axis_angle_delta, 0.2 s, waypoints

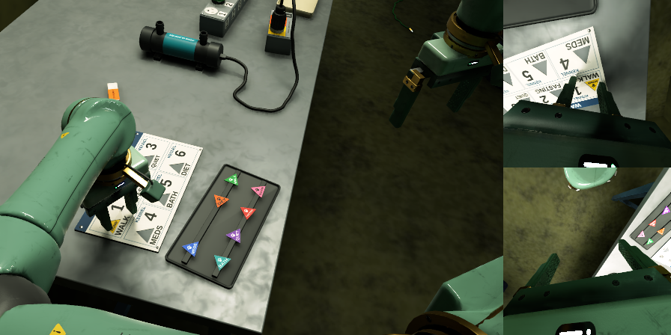R 408 -114 241, 0 0 -100, 0 100 0, 110. L 519 364 33, 1 0 -100, -38 93 -1, 39. Camera 92 387 647, 55 -35 -76, -41 -91 12

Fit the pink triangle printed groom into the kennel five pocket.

right position: 0.0 0.0 0.0
left position: -0.3 -3.5 1.5; rotation: -0.01 0.06 -1.00 0.5; gripper: 4.1
